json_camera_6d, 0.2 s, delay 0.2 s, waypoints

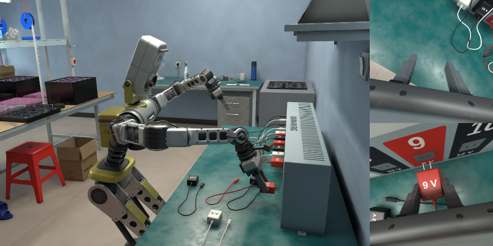R 291 226 1153, 50 86 8, -31 27 -91, 39. L 234 -93 1795, 57 79 24, 3 27 -96, 54. Base. Camera 605, -3 -96 -27
{"right": {"position": [0.291, 0.226, 1.153], "rotation": [0.811, -0.430, -0.396, -0.306, 0.265, -0.914], "gripper": 0.039}, "left": {"position": [0.234, -0.093, 1.795], "rotation": [0.822, -0.554, -0.129, 0.031, 0.270, -0.962], "gripper": 0.054}, "base": [0.000, 0.000, 0.000]}

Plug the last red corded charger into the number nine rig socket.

{"right": {"position": [0.301, 0.227, 1.150], "rotation": [0.813, -0.426, -0.397, -0.306, 0.268, -0.914], "gripper": 0.029}, "left": {"position": [0.235, -0.093, 1.794], "rotation": [0.825, -0.550, -0.126, 0.033, 0.270, -0.962], "gripper": 0.054}, "base": [0.000, 0.000, 0.000]}
